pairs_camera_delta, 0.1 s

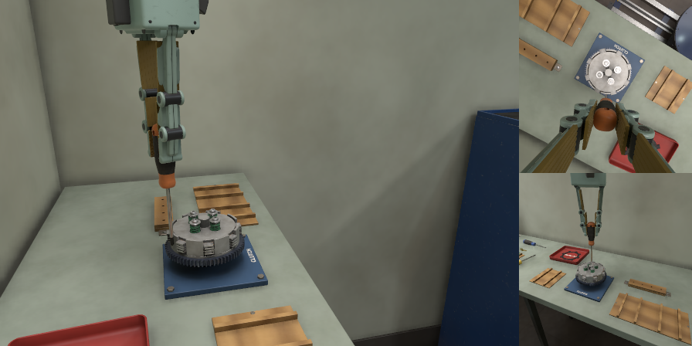R -146 -46 629, 0 95 31, 59 26 -77, 31. Base. Camera 395, 0 -95 -32

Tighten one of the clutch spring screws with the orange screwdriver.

position x=+0 y=-28 z=-9 rotation rx=+0.6 ry=-0.8 rz=-0.8 grip=-10
